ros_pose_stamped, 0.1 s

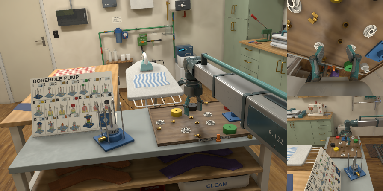R 862 63 82, 0 0 -100, 44 -90 0, 67. Camera -205 356 581, 94 -5 -35, -9 -99 -8
pose: {position: {x: 0.8619, y: 0.0631, z: 0.0824}, orientation: {x: -0.974, y: -0.228, z: 0.000, w: 0.002}}
gripper: {position: 0.0665}

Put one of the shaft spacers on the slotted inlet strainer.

pose: {position: {x: 0.8647, y: 0.0426, z: 0.0717}, orientation: {x: -0.974, y: -0.228, z: 0.000, w: 0.000}}
